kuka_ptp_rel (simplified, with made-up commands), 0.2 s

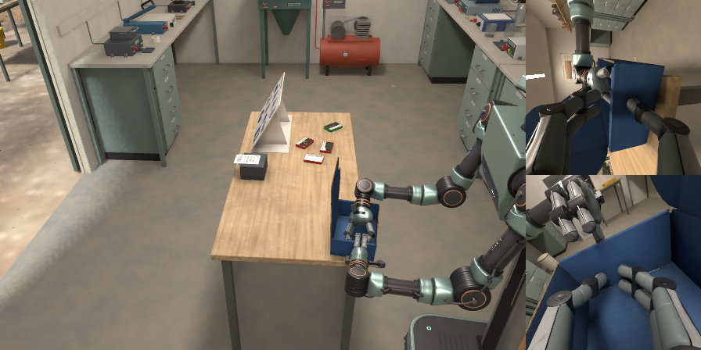R joints 14 -7 78 59 -88 25, 503 26 835, 3 91 -41, 92 -18 -34, 14, tips 0 -17 145, 12 14 146, -12 14 146. L joints 16 8 76 83 -95 -89, 498 71 878, -4 -97 -25, 2 25 -97, 37, tips 0 28 146, 12 -26 146, -12 -26 147. Torso joints 702. Base. Camera 558 1242 1955, 19 -80 -56, -98 -21 -4

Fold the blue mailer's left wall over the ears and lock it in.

R: PTP_REL {A1 0.10, A2 -0.41, A3 -0.11, A4 -0.41, A5 0.08, A6 0.06}
R: GRIP(13.7)
R: SET_thumb({thumb_x 0.0, thumb_y 1.6, thumb_z 0.2})
L: PTP_REL {A1 0.03, A2 -0.32, A3 0.03, A4 -0.30, A5 0.06, A6 0.08}
L: GRIP(34.7)
L: SET_thumb({thumb_x 0.0, thumb_y -1.0, thumb_z -0.8})
